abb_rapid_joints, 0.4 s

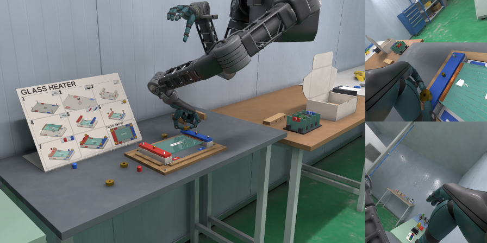R joints 10 6 -27 141 28 -64 -6, 420 41 449, 46 54 -70, 44 54 71, 96, tips 15 -12 123, 21 106 124, 4 106 125, -13 107 122. L joints 59 16 -94 69 96 -90 -126, 403 64 50, 0 1 -100, 100 2 0, 14, tips 17 -26 107, 18 -67 108, 6 -45 63, -10 -43 56. Torso joints 527. Base. Camera 746 1420 546, -22 -92 -31, -97 24 0
T_ROB_R: MoveAbsJ [10.1,6.2,-27.3,141.3,27.8,-64.2,-5.9], vmax, fine, tool0;
T_ROB_R: g_MoveTo 96.0;
T_ROB_R: Set_thumb [15.0,-12.0,123.1];
T_ROB_R: Set_index [21.1,105.7,124.2];
T_ROB_R: Set_middle [4.0,106.3,125.3];
T_ROB_R: Set_ring [-12.5,106.7,121.6];
T_ROB_L: MoveAbsJ [59.0,16.2,-93.5,68.8,96.1,-90.1,-126.5], vmax, fine, tool0;
T_ROB_L: g_MoveTo 14.3;
T_ROB_L: Set_thumb [17.3,-26.4,107.4];
T_ROB_L: Set_index [17.7,-66.5,108.3];
T_ROB_L: Set_middle [6.4,-44.9,62.6];
T_ROB_L: Set_ring [-10.0,-43.1,55.7];
Set_torso [526.9];
Set_base [0.0,0.0,0.0];

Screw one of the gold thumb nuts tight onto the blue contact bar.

T_ROB_R: MoveAbsJ [10.2,6.2,-27.3,141.3,27.7,-64.3,-5.8], vmax, fine, tool0;
T_ROB_L: MoveAbsJ [51.4,32.4,-84.8,84.0,97.1,-63.4,-84.7], vmax, fine, tool0;
T_ROB_L: g_MoveTo 14.5;
T_ROB_L: Set_thumb [17.3,-26.4,106.3];
T_ROB_L: Set_index [17.8,-67.0,108.3];
T_ROB_L: Set_middle [6.4,-44.5,70.2];
T_ROB_L: Set_ring [-10.0,-42.1,60.6];
Set_base [0.1,0.0,0.0];
